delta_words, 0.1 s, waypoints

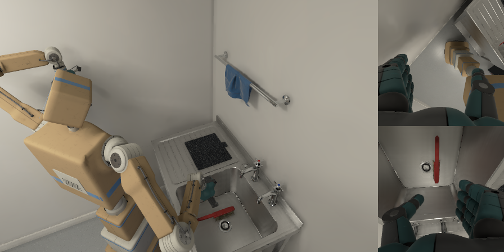R 55 1139 670, 31 92 23, -35 -11 93, 88, tips 0 -59 180, 43 55 184, 14 55 184, -14 55 184, -43 55 184. L -704 650 1021, 0 100 0, 91 0 -41, 156, tips 0 97 180, 43 -93 183, 14 -93 183, -14 -93 183, -43 -93 183. Camera 2098, -4 66 75, 100 7 0

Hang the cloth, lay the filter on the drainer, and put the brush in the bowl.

R down 1 away 1 tipaway 0 close 1t500501500i500500500m500500500r500500500l500500500 L left 1 tipaway 0
